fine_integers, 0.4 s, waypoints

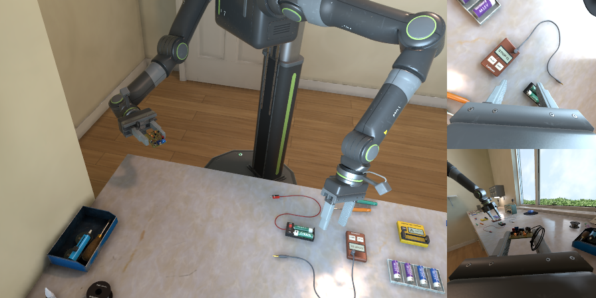R 548 216 130, -12 99 0, 99 12 0, 45. L 259 680 56, 32 19 -93, 95 -9 30, 62. Camera 820 1009 754, -43 -65 -63, -85 53 3
54806,21648,12967,-11204,-12676,-11167,4540,25935,68025,5613,21927,20630,5607,6213

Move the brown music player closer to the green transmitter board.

54801,21647,12970,-11203,-12677,-11169,3557,22890,71300,5561,27776,15393,5940,7010
